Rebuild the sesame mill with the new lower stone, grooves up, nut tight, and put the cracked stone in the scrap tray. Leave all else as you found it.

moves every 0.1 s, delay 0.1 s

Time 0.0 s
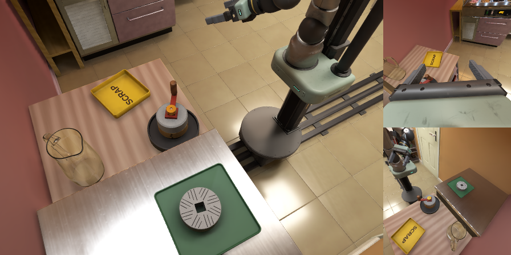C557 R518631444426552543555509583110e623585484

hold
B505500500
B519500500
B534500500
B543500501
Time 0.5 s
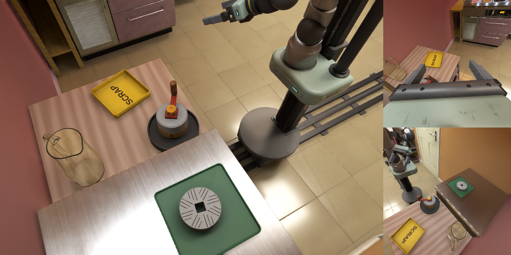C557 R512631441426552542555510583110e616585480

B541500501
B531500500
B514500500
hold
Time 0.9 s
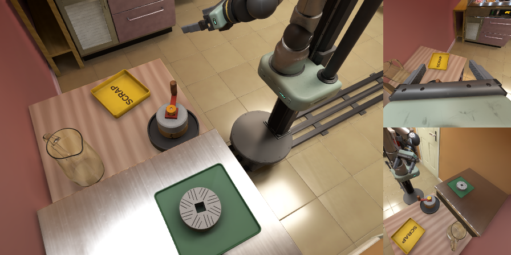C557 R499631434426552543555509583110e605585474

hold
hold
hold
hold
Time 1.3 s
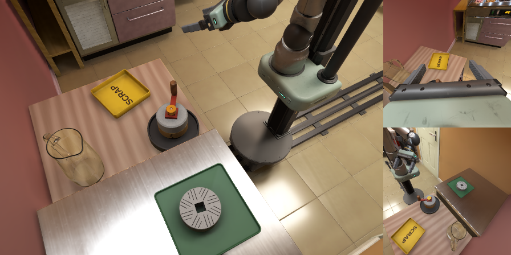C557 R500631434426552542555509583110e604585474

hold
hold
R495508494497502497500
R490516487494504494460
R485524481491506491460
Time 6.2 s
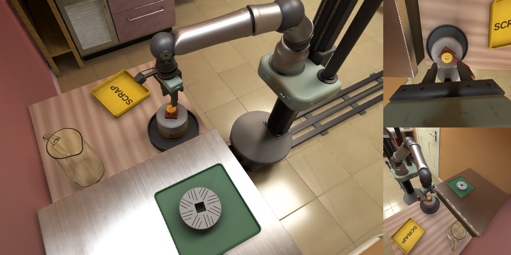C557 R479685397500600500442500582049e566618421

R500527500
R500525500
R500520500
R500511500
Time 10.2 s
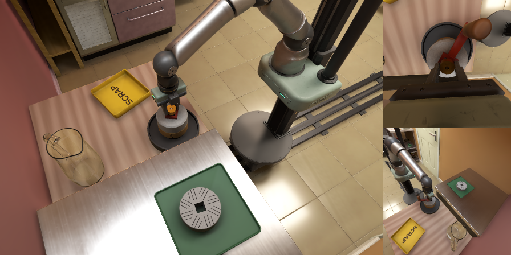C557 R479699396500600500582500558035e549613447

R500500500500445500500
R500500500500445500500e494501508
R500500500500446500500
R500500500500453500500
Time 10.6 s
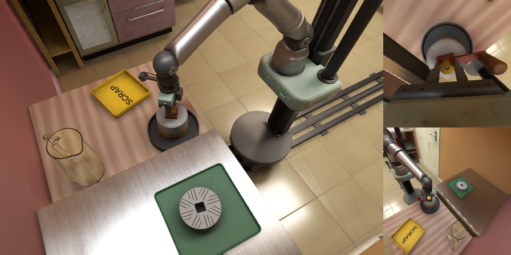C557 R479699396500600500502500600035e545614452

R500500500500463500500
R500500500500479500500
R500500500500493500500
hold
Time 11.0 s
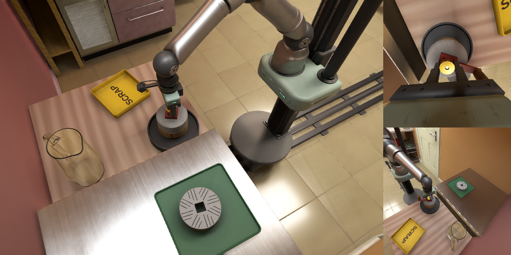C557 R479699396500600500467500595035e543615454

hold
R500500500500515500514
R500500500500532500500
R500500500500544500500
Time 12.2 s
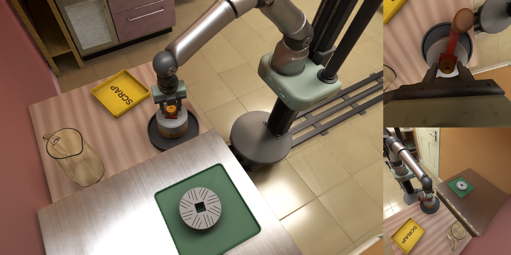C557 R479699396500600500599500513049e550613445

R500500500500554500500
R500500499500554500500
R500500500501555500500
R500500501501555500500
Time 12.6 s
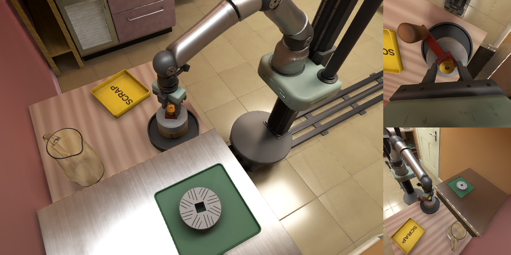C557 R479699396500600500569500427049e553613439

R500500500500555500500e509502486
R500500500500555501500
R500500499500554501500
R500500500500554500500
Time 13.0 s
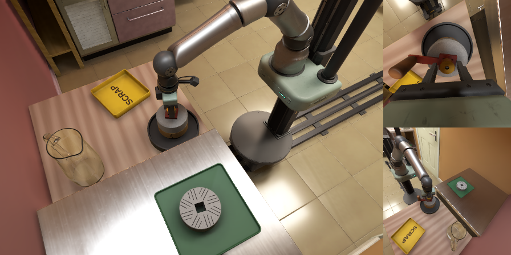C557 R479699396500600500492500400049e557614433

R500501501500555500500
R500501500500555500500
R500500500500555500500
R500500500500554500500
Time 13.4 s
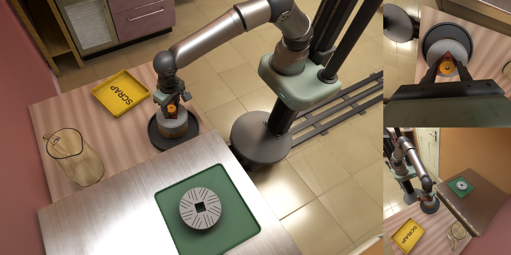C557 R479699396500600500427500431049e559615429

R500500500500554500500
R500500500500555500500
R500500499500555500500
R501500500500555500500
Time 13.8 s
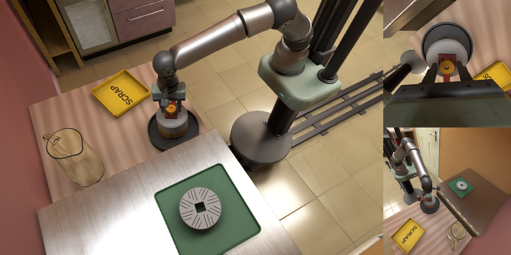C557 R479699396500600500400500508049e561617424

R500500500501553500500
R500500500501547500500e506509486
R500501500500535501460
R500500500500506501460
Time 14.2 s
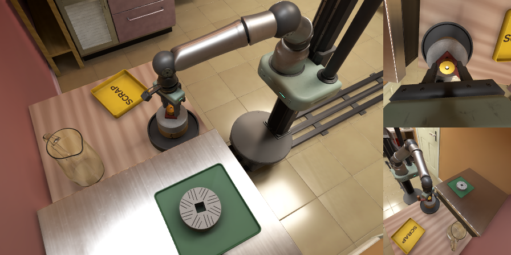C557 R479699396500600500436500577040e565621418

R499499500500477500460
R500499500500458500500
R500499500500448500500
R500499500500445499500
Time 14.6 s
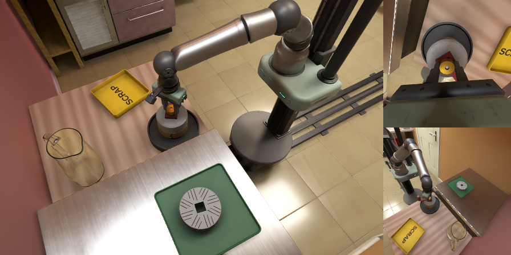C557 R479699396500600500410500543035e564619420

R500499500500445499500
R500499500500445499500
R500499500500445499500
R500499500500445499500
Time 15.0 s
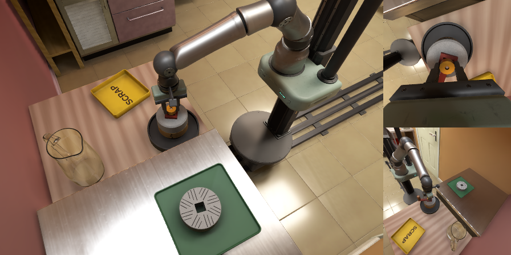C557 R479699396500600500413500451035e560615428

R500499500500445499500
R500499500500445499500
R500499500501446499500
R500499500501446499500
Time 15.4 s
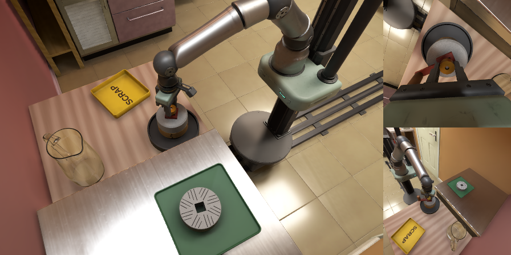C557 R479699396500600500468500405035e558614432

R500499500501445500500
R500499500501445500500e495499508
R500499500501445500500
R500499500501445500500
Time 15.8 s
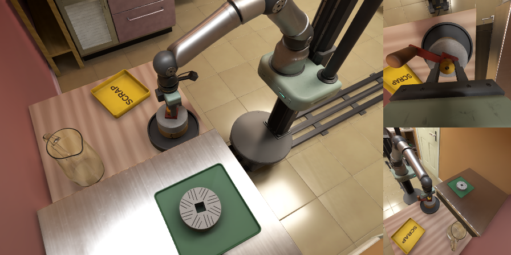C557 R479699396500600500548500413035e555613437

R500499500501445500500
R500499500501445500500
R500499500500445500500
R500499500500445500500
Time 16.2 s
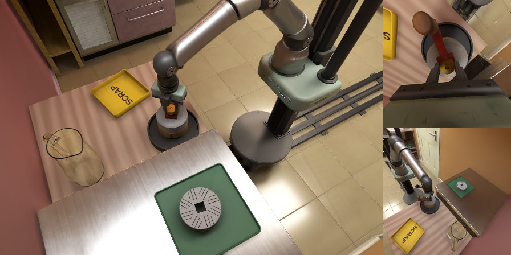C557 R479699396500600500599500488035e551613443

R500499500500445500500
R500499500500446500500
R500499500500446500500
R500499500500445500500
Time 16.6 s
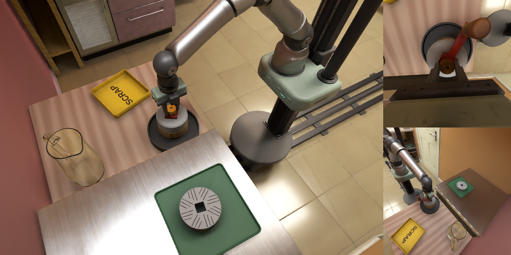C557 R479699396500600500582500557035e549613447

R500499500500445500500
R500499500500445500500
R500499500500446500500
R500499500500453500500e495502506
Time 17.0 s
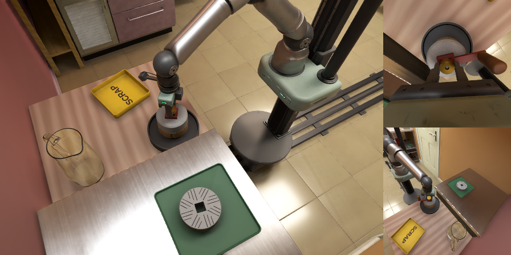C557 R479699396500600500512500599035e545614452

R500499500500463500500
R500499500500478500500
hold
hold
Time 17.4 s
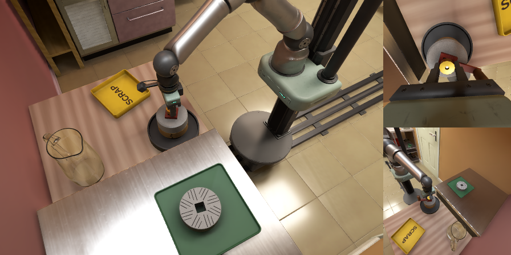C557 R479699396500600500467500594035e544615454

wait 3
R500498500
hold
hold
R500498500500516500513
R500498500500532500500
R500498500500544500500
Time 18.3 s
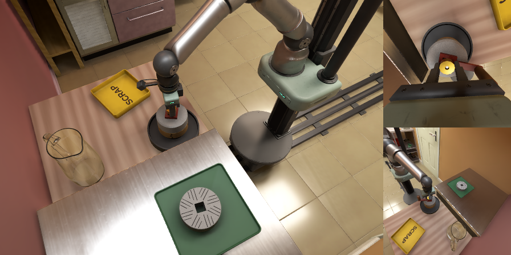C557 R479699396500600500490500600048e545614453

R500501501500551500500
R500501500500554500500
R500500500500555500500
R500500500500555500500
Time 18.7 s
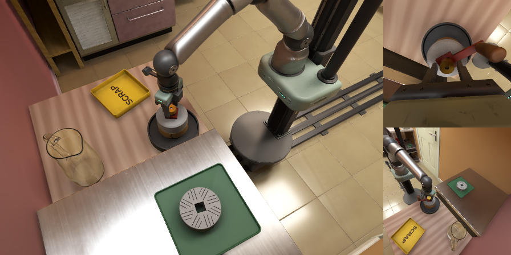C557 R479699396500600500565500576048e548613448

R500500500500555500500
R500500500501554500500
R500500500501554500500
R501501500500555500500
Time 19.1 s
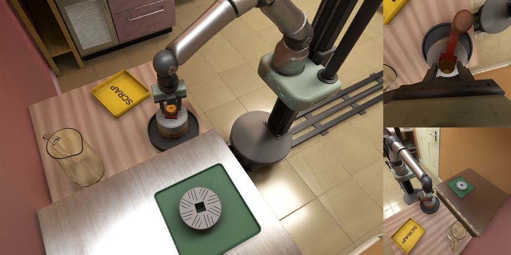C557 R479699396500600501599500513048e550613445

R500500501500555500500
R500500500500554500500
R500500500500554500500
R500500500500555500500
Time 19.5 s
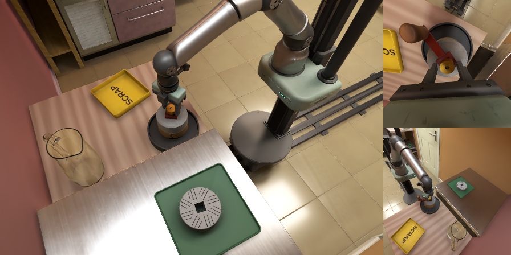C557 R479699396500600500569500428048e554613439

R500500500500555500500
R500500500500555500500e509503486
R500500500500555500500
R500500499501554500500
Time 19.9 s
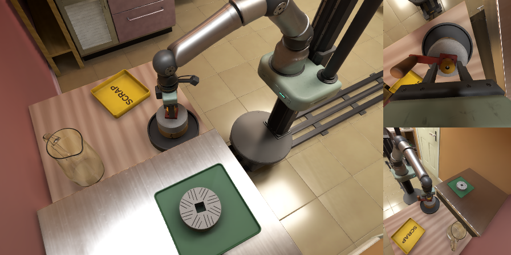C557 R479699397500600500502500400048e556613435

R500500500501554500500
R500501500500555501500
R500501501500555501500
R500500500500555500500
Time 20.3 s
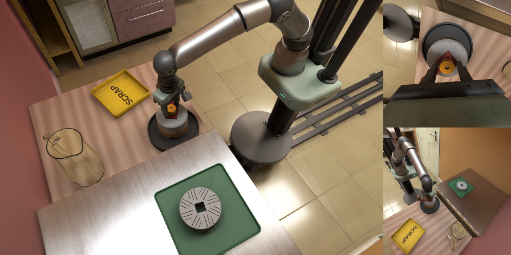C557 R479699397500600501420500439048e560615428

R500500500500555500500
R500500500500554500500
R500500500500554500500
R500500500500555500500
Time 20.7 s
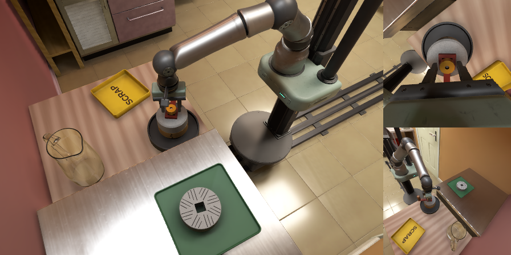C557 R479699397500600500400500508048e562617425

R500500500500554501500
R500500500500547501500
R501500499500533500460
R500501500500498499460e500502497
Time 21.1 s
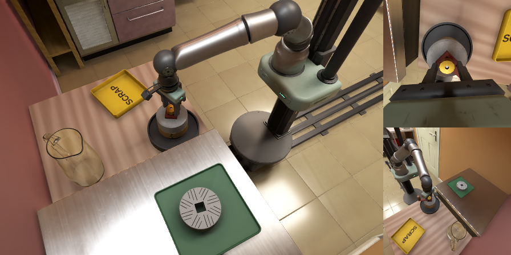C557 R479699397500600500432500573048e564620420

R500500500500463500460
R500500500500448500500
R500500500500445500500
R500500500500445500500
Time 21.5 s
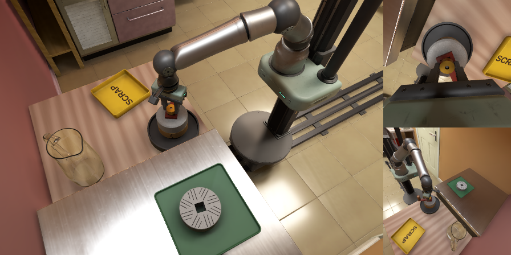C557 R479699397500600500402500519036e563618423

R500500500500445500500
R500500500500445500500
R500500500500445500500
R500500500500445500500
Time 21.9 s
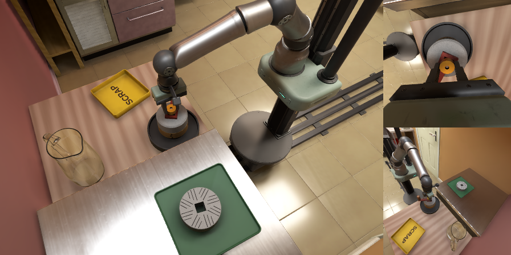C557 R479699397500600500420500440036e560615429

R501500500500445500500
R501500500500445500500
R501500500500445499500
R501500500500446499500
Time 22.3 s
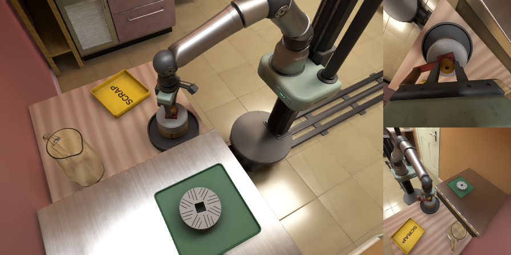C557 R479699396500600500481500402036e558614433

R501500500500446500500
R501500500500445500500
R501500501500445499500
R501500501500445499500e495500508
